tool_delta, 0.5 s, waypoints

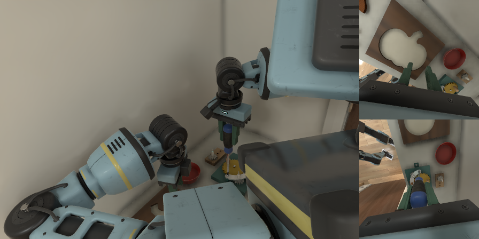R 99 502 627, 0 100 2, -79 -1 61, 29. L -63 578 518, 0 100 9, 29 -9 95, 33. Base. Camera 695, -5 56 83, 100 9 0

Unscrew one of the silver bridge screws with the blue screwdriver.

R500502502501501365471 L500500500 B500500500
